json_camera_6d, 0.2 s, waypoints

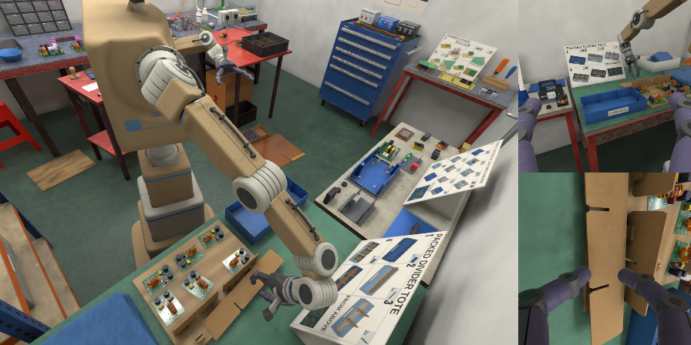R 0 334 728, -53 33 78, -57 -82 -4, 27, tips 0 -22 146, 0 21 147. L -98 -385 1051, 42 72 -54, -90 24 -37, 126, tips 0 75 146, 0 -74 147. Base. Camera 812, 12 -70 -71
{"right": {"position": [0.000, 0.334, 0.728], "rotation": [-0.629, 0.465, -0.623, -0.567, -0.823, -0.041], "gripper": 0.027, "thumb": [0.000, -0.022, 0.146], "index": [0.000, 0.021, 0.147]}, "left": {"position": [-0.098, -0.385, 1.051], "rotation": [0.140, -0.646, -0.751, -0.895, 0.241, -0.375], "gripper": 0.126, "thumb": [0.000, 0.075, 0.146], "index": [0.000, -0.074, 0.147]}, "base": [0.000, 0.000, 0.000]}

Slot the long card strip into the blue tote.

{"right": {"position": [-0.005, 0.350, 0.748], "rotation": [-0.630, 0.465, -0.622, -0.569, -0.822, -0.039], "gripper": 0.027, "thumb": [0.000, -0.023, 0.146], "index": [0.000, 0.021, 0.147]}, "left": {"position": [-0.098, -0.385, 1.051], "rotation": [0.139, -0.646, -0.751, -0.895, 0.242, -0.374], "gripper": 0.126, "thumb": [0.000, 0.075, 0.146], "index": [0.000, -0.074, 0.147]}, "base": [0.000, 0.000, 0.000]}
